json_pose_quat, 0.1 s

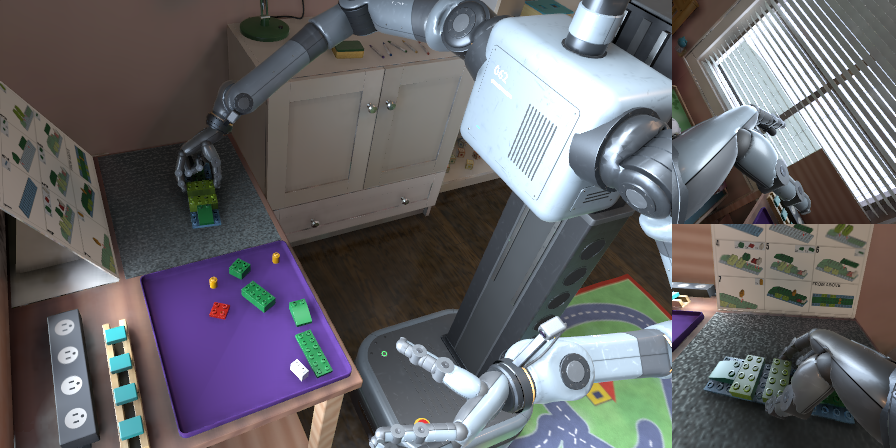R 588 -421 29, 4 52 -85, 97 -22 -9, 37, tips 17 10 124, 27 83 125, 6 45 64, -14 43 57. L 498 320 296, 78 -62 2, -62 -78 8, 96, tips 17 13 122, 29 -106 123, 6 -107 125, -18 -107 121. Base. Camera 731 543 849, -34 -63 -70, -92 38 10
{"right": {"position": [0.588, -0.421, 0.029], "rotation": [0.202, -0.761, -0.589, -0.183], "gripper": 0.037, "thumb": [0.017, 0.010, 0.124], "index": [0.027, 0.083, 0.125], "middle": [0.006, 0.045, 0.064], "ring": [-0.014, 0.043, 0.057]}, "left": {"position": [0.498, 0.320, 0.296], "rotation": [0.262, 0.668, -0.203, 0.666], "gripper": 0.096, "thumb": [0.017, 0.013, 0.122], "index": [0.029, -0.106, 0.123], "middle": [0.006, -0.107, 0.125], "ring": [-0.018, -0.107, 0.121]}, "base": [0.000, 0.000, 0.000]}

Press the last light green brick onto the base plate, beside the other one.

{"right": {"position": [0.587, -0.421, 0.023], "gripper": 0.022, "thumb": [0.021, 0.042, 0.118], "index": [0.024, 0.051, 0.118], "ring": [-0.013, 0.043, 0.057]}}
